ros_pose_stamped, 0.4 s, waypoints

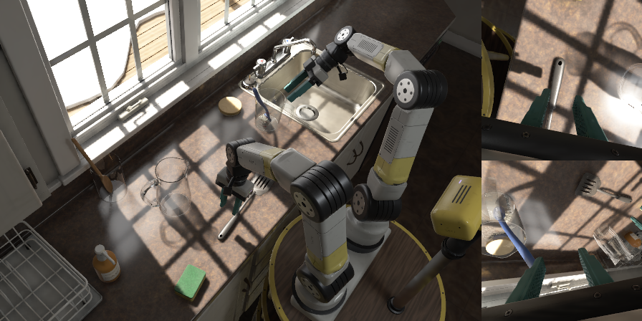R 527 -290 278, 39 56 -73, -65 73 22, 55. L 448 128 116, 3 11 -99, 100 7 3, 38. Camera 24 726 1294, 34 -51 -79, -78 -62 7
right_pose: {position: {x: 0.5266, y: -0.2903, z: 0.2780}, orientation: {x: -0.296, y: 0.882, z: 0.221, w: 0.293}}
right_gripper: {position: 0.0551}
left_pose: {position: {x: 0.4481, y: 0.1279, z: 0.1157}, orientation: {x: -0.680, y: -0.731, z: -0.051, w: 0.030}}
left_gripper: {position: 0.0381}

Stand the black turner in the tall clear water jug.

right_pose: {position: {x: 0.5267, y: -0.2902, z: 0.2780}, orientation: {x: -0.296, y: 0.882, z: 0.221, w: 0.292}}
left_pose: {position: {x: 0.4392, y: 0.1267, z: 0.0644}, orientation: {x: -0.666, y: -0.746, z: -0.002, w: -0.002}}
left_gripper: {position: 0.0505}
